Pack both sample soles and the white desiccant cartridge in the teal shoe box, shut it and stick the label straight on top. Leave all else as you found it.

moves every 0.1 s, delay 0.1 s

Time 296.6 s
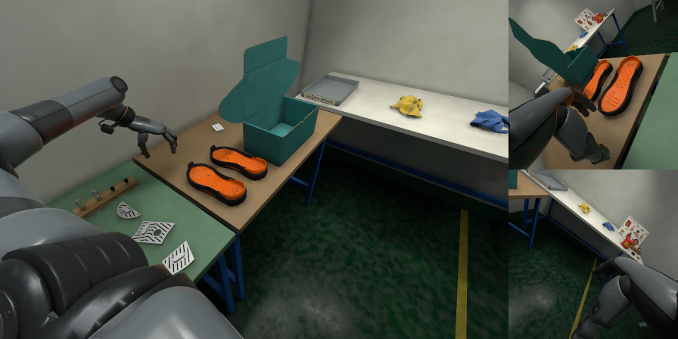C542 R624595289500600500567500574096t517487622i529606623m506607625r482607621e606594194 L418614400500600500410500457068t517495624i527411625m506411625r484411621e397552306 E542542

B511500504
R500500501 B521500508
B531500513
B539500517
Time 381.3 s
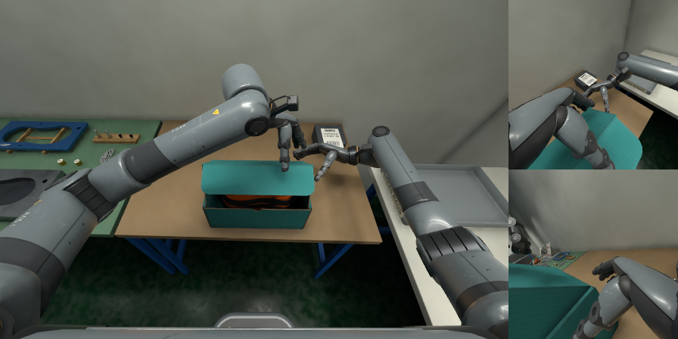C552 R545643367420544459455500589096t517487622i529606623m506607625r482607621e589602280 L524603343530587461454477414096t517513622i529398625m506393624r482394622e422586300 E500552

R496504494 L500505495504500500500t500494502i500504500m500506500r500505499
R491508490 L500510490507500500500t500489502i499509500m500512500r501511499
R490509488 L500512488508500500500t500488501i500504500m500512500r501511500
R491508490 L500511488508500500500t500494500i500503499m500505500r500505500
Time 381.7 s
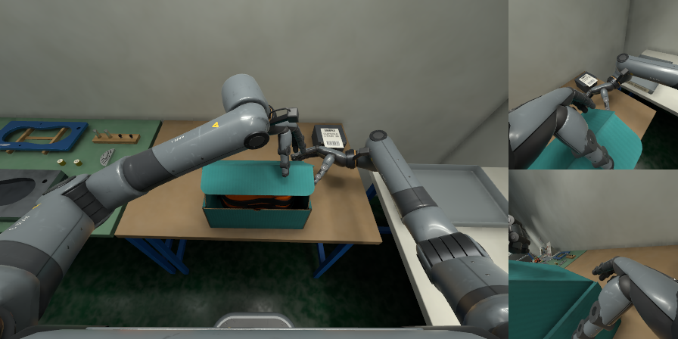C552 R542646364420544459455500589096t517487622i529606623m506607625r482607621e589604276 L524606340530590468454484412082t517503624i528405625m506403624r483403621e419589297 E500552

R493507493e502503494 L500513487506500501500t500497499i500502499m500504500r500504500
R494506494 L500515487504501502500t500498500i500502500m500502500r500502500
L501515489505501503500t500492501i500504501m500504500
R498501499 L501513490508500504500t499499500i500501500m500501500
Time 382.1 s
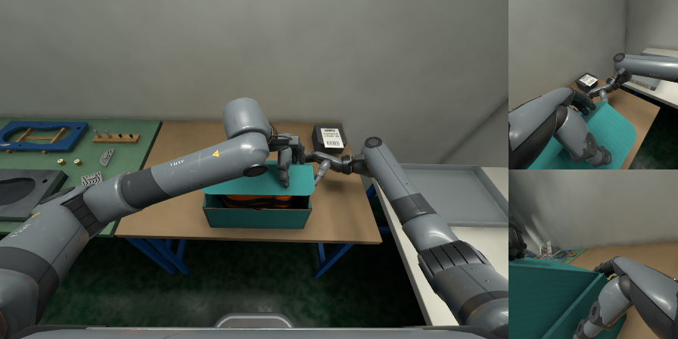C552 R540649361420544459455500589096t517487622i529606623m506607625r482607621e589605274 L524612335527593476454491412075t517498624i528407625m506407624r483407621e417592294 E500552

L501513491513500505500
L501514493516500506500
L501514496517500506500t500502500
L501514499517500505500
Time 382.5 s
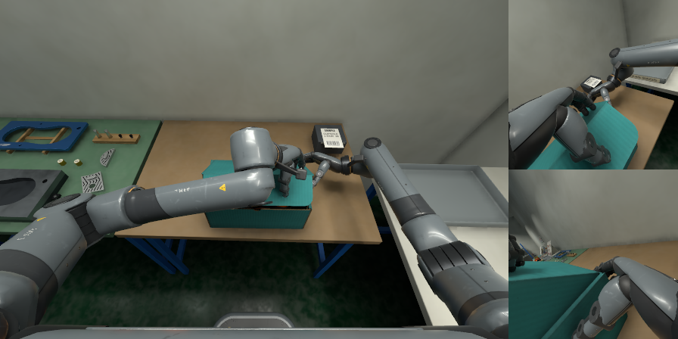C552 R539649361420544459455500589096t517487622i529606623m506607625r482607621e589605274 L524618333520598497455506411075t517499623i528408624m506408624r483407621e417594292 E500552

L500514503514500504500i500499500
L500514505511500503500t499500500
R500500500 L500513509
L499513513500500500500
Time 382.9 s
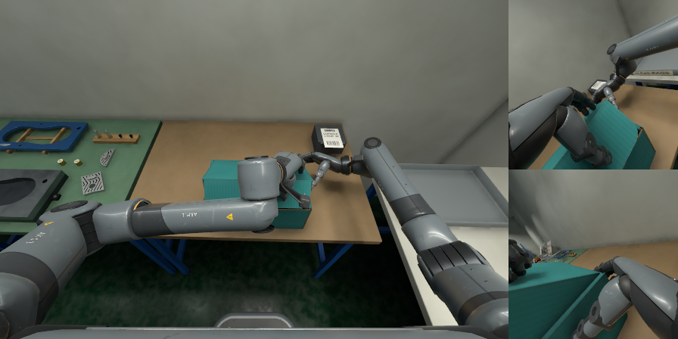C552 R539649361420544459455500589096t517487622i529606623m506607625r482607621e589605275 L525623336516598513454518413078t518501623i528407624m506408624r483407621e418597291 E500552

L499512515496500500500t498498500
L499511515495500500500t498497500
L499509510i500501500
L499509505501500500500t497494501
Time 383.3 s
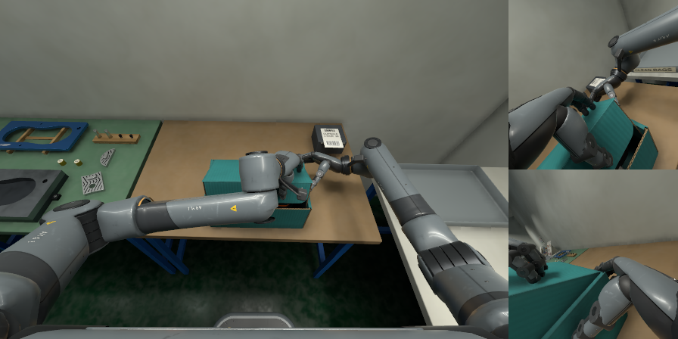C552 R539649361420544460455500589096t517487622i529608623m506607625r482607621e589605274 L525627340516598507454514412080t518504623i528406624m506408624r483407621e419596291 E500552

Ri500498501 L499510500506500500500
Ri500497501 L499513497509500500500t497492501i500501501
R500500500 L499513495507500500500e496506492
Ri500496501 L499511494504500500500t498492501i500502501
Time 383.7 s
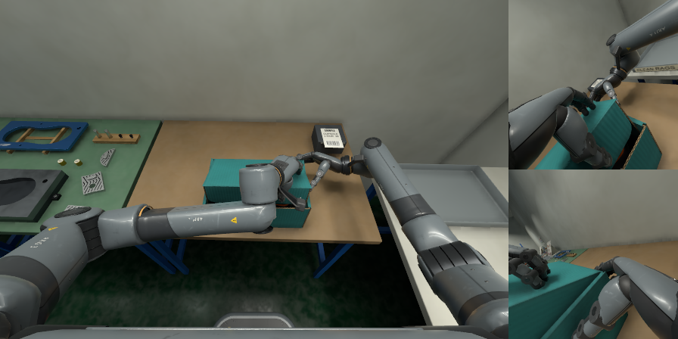C552 R540649361420544460455500589096t517487622i529608623m506607625r482607621e589605275 L525631339516597517455523414079t516502623i528405625m506407624r483407621e418599288 E500552

L499510493t498492501
Ri500497501 L499509492t499495500i500502500r500502500
Ri500497501 L500506493t500494501i500505501m500504501r500505500
Ri500497501 Lt501494501i499507501m500506500
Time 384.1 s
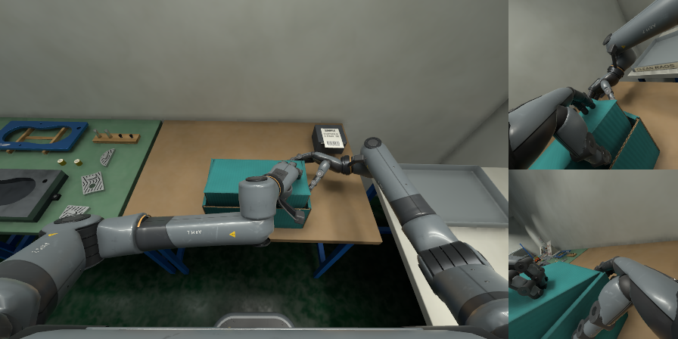C552 R539649361420544459455500589096t517487622i529606623m506607625r482607621e589605274 L525633335517597519455525414080t516500624i528403624m506404624r483409621e417601285 E500552

Lt501492501i500506501m500505500
Lt501491501i500506501m500505500
Lt500490501i500506501
Ri500496501 Lt500489501i500507501m500505500
Ri500495501 Lt500488501
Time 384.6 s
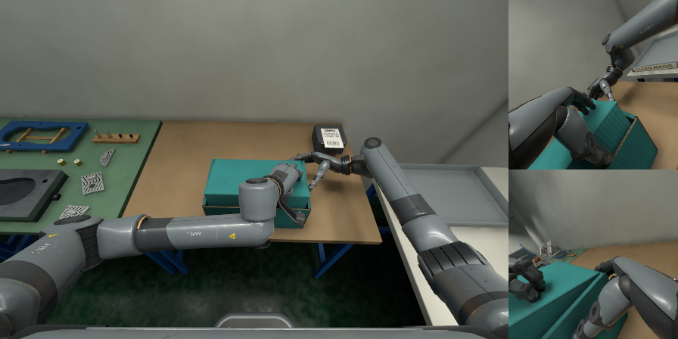C552 R540649361420544459455500589096t517487622i529606623m506607625r482607621e589605274 L525633335517597519455524414078t517500624i528405625m506405624r484411621e417601285 E500552

Ri499494502 Lt500487500i499508501
Ri499493502
Ri499492502 Lt500487500i499508501m500506500
Ri499491503 Lt500490500
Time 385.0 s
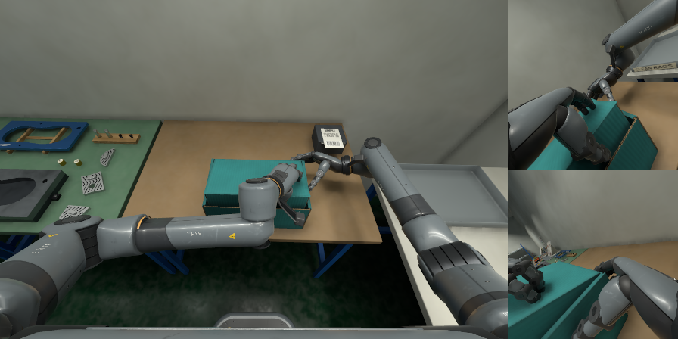C552 R540649361420544460455500589096t517487622i529604624m506607625r482607621e589605274 L525633335517597519455525414074t517496624i528406625m506406624r484411621e417601285 E500552

Ri499491502 Lt500492500i500507500m500505500r500501500
R502499500t500510502i499492503m500496500r500497500 L499503501497500501500t500493500i500506500m500504500
R510494505t500515502i500497501m500491500r501491500 L499505501491501501500t500496500i500503500m500502500r500498500
R521488511t500517501i500499500m500488500r501489500 L499506501485501502500t500502500i500499500m500499500r499494500
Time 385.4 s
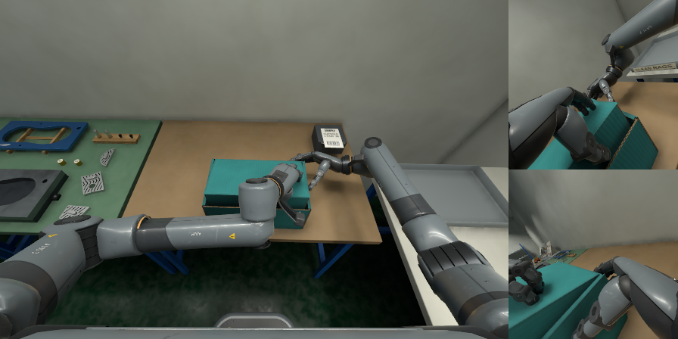C552 R540648362420544460455500589095t517492623i529602625m506605625r482605622e590605275 L525633335517597517455523414072t518496624i528408625m506407624r484412621e417601286 E500552

R529482518504501499500t500512500i500501500m500489500r501490499 L499507501482500502500t499506500i500497500m500497501r499492500
R533480521509503498500t500511500m500488500r501489500 L500506502481500501500t498505500i500497500
R534480520513505496500m500488500r501489500 L500505503483500501500t499504500m500498501
R531480518516505495500t500508500m500488500r501488500 L500504502486500501500t500501500e504491510
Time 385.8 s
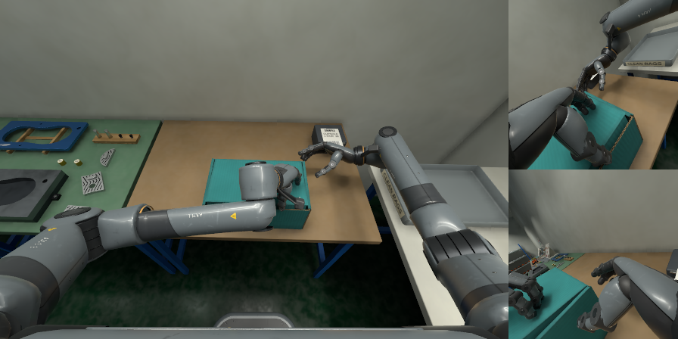C552 R553641369420549466458493590071t517509624i529602625m506590625r483591621e593600278 L524636334516598493454501411081t517502624i528405625m506405624r483404621e419598290 E500552

R530480517517505495500t500504500m500501500r500501500 L500504501489500501500
R530480518517506496500t501511499i500496501m500502500 L500505501492500500500
R531481518517506496500t500501500i500498500m500497500r500497500
R530482518517506495500t500501500i499494500m500495500r500495500
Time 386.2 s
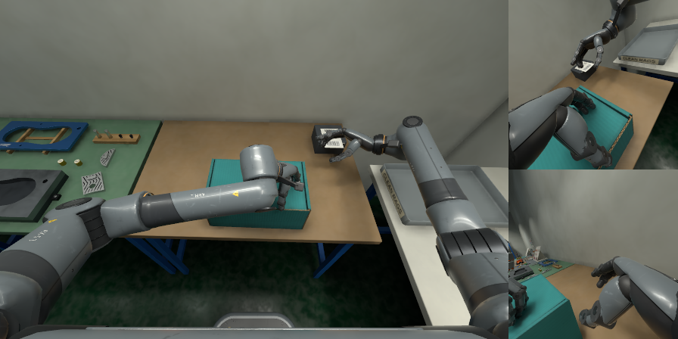C552 R566633378422561487464473589059t517517623i528600626m506587625r484589621e596597279 L525636335515597480454489412082t517503624i528405625m506404625r483403621e420596292 E500552

R529482518517506495500t500497500i499491499m500495500r501490500 Lr500501501
R530482518517506495500t500499500i499491499m500496500r500495500
R529483518516506496500i499491499r500496500
R527484517517506496500i499489500
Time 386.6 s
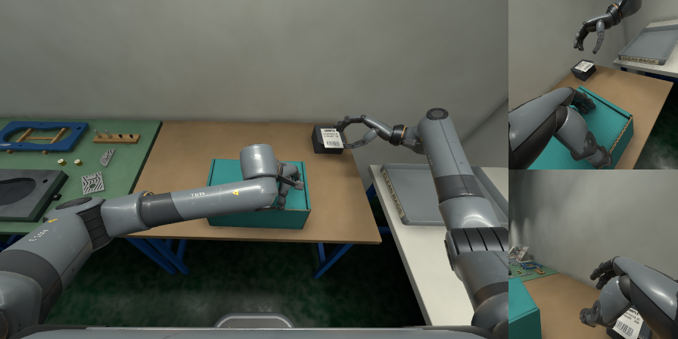C552 R579625386426567509468454583052t517516623i527589625m506580625r485579621e598595280 L525636335515597481454490412082t517503624i528405625m506404625r483403621e420596292 E500552

R520487514517506495500t500505499i500497500m500498499 Lr500501501
R514492509517506495500t501516497i500493500m500494498
R508496506517506495500t500499500i500497500m500499500e501509489
R504497504517506495500t500501500i500496500m500499500
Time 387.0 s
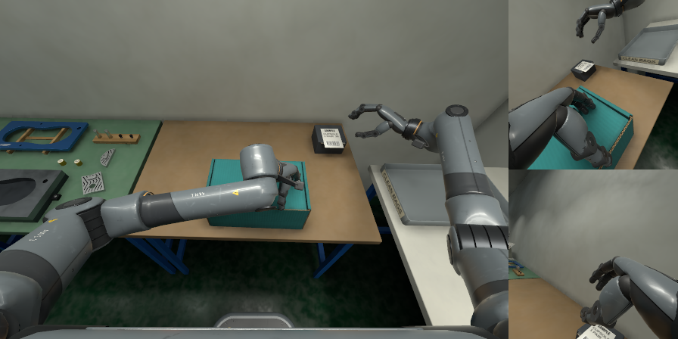C552 R587620391433566533471436571038t517524622i527581625m506575624r485578621e598596278 L525636335515597481454490412082t517503624i528405625m506404625r483404621e420596292 E500552

R501499502517506496500t499490502i500498500m500503501 L500505499497500500500
R499501501517506496500
R498502500517506496500 Lr500502500
R498502500516506496500
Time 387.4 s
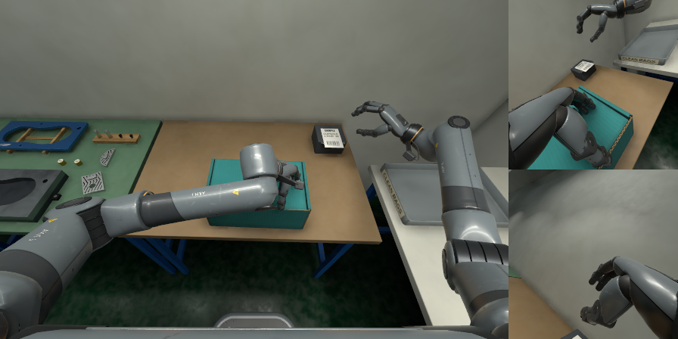C552 R588619393441560554472422555045t517516624i526578625m506578625r485578621e595603273 L525636335515597480454489412082t517503624i528405625m506404625r483403621e420596292 E500552

R499502500514505496500
R498501500512504496500 Lr500502501
R499501500507502498500
hold
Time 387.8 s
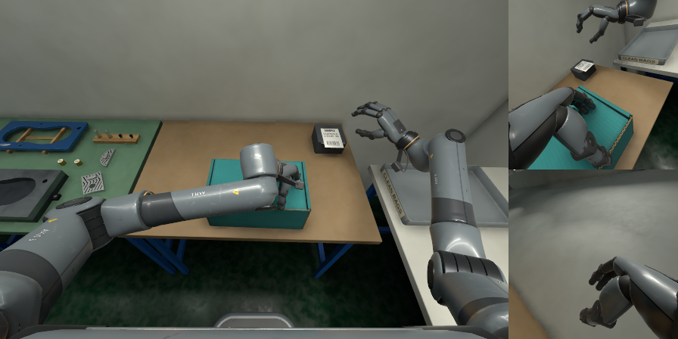C552 R587619393449551569470414541046t516515624i526578625m506578625r485578621e590607270 L525636335515597480454489412082t517503624i528405625m506404625r483404621e420596292 E500552

hold
hold
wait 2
R500502501
R500505501e501504500 Lr500503501e500503501
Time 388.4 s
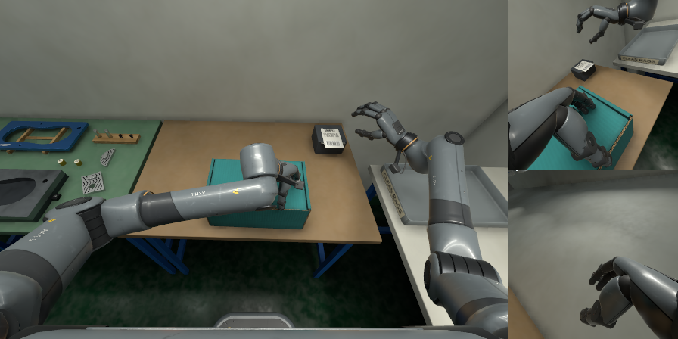C552 R587619393449550570470414540046t516515624i526578625m506578625r485578621e590607271 L525636335515597480454489412082t517503624i528405625m506404625r483403621e420596292 E500552

R500507501e501508499 L500504499e500505502
R501510501e501510499 Le500508502
R501512501e500512499 Le500509502
R500514500e500515499 Le500510503
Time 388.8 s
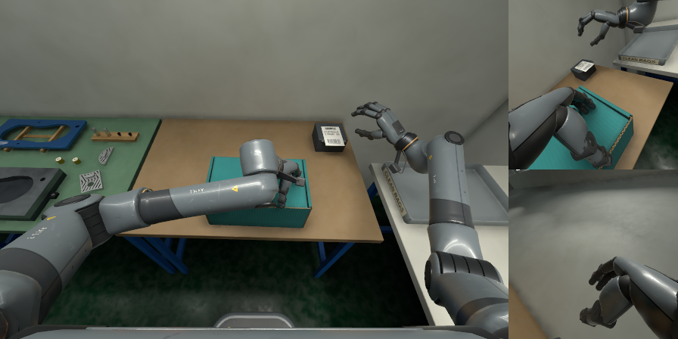C552 R587619393449550570470414541046t516515624i526578625m506578625r485578621e591606271 L525631335515597480454489412082t517503624i528405625m506404625r483404621e420594294 E500552

R500516500e500517499 Le500512504
R500518501e500518500 Le501513504
R501520501e500520500 L500504500e501514505
R500521501e500521500 Le501514505
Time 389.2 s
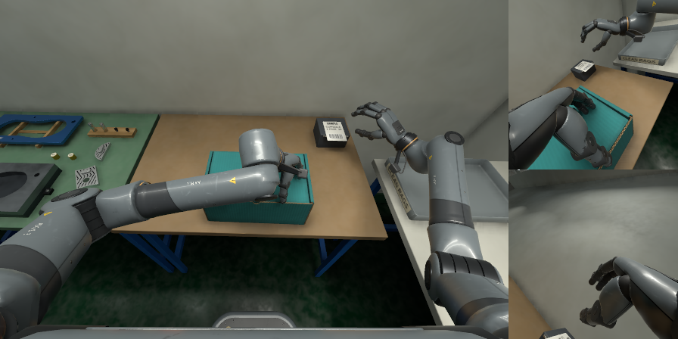C552 R587619393449550570470414541046t516515624i526578625m506578625r485578621e591607271 L525624335515597480454489412082t517503624i528405625m506404625r483404621e420592296 E500552

R500522501e500522499 Le501515505
R500522501e500522499 Lr500502501e501515505
R500522500e500522499 Le502515505
R500522500e499521499 Le502515505
